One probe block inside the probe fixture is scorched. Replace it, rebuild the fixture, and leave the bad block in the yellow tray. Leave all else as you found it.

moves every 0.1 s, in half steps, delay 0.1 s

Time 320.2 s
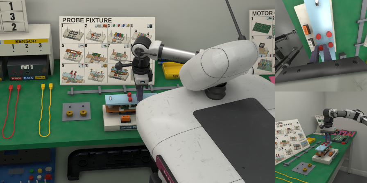C536 R512772610500600499489501599015e596722579

hold
hold
hold
R500494500
R500486500
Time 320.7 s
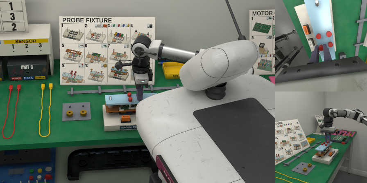C536 R512772610500600499489501599015e596722579

R500476500
R499472502
R499468502
R502462501
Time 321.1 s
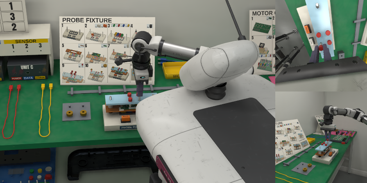C536 R511767610500600499489501599015e595720578

R513454506
R527452514
R550468526
R570488535
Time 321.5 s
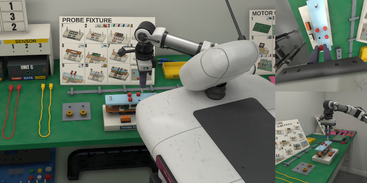C536 R515757612499600499489501599015e596716576

R581498540
R583500541
R583502541
R583502541
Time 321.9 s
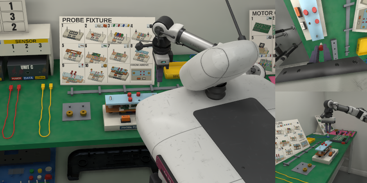C536 R533757621499600499489501599015e604719571

R581502540
R579500539
R578500541
R580500542
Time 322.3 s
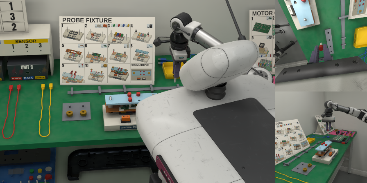C536 R550757629499600499489501599015e610722567

R581504540
R582508538
R577522535
R569538533
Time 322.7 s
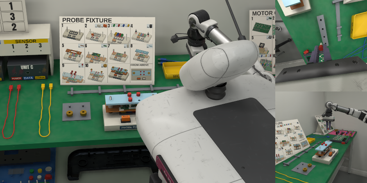C536 R567758638499600499489501599015e613724565

R550556526
R532566517
R514564508
R503554502
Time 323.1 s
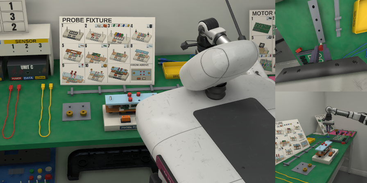C536 R577770643500600499489501599015e616730564

R500542500
R502530501
R503520499
R501514498
